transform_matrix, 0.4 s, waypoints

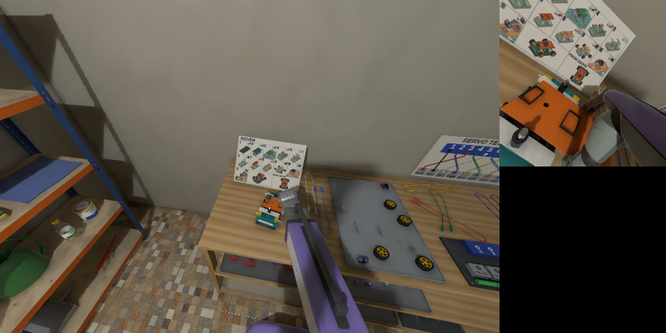R 667 97 881, 0 1 -100, 96 -27 0, 79, tips 15 -1 122, 24 93 122, 6 93 123, -8 28 66, -17 31 57. Base. Camera 40 186 1680, 75 13 -65, 17 -99 0
matrix: 0.268 0.963 0.003 0.667 0.963 -0.268 0.008 0.097 0.008 0.001 -1.000 0.881; gripper: 0.079; thumb: 0.015 -0.001 0.122; index: 0.024 0.093 0.122; middle: 0.006 0.093 0.123; ring: -0.008 0.028 0.066; little: -0.017 0.031 0.057
base: 0.000 0.000 0.000

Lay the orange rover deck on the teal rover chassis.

matrix: 0.268 0.963 0.003 0.668 0.963 -0.268 0.008 0.097 0.009 0.001 -1.000 0.920; gripper: 0.064; thumb: 0.016 0.017 0.122; index: 0.023 0.080 0.124; middle: 0.006 0.088 0.123; ring: -0.008 0.029 0.064; little: -0.016 0.031 0.058
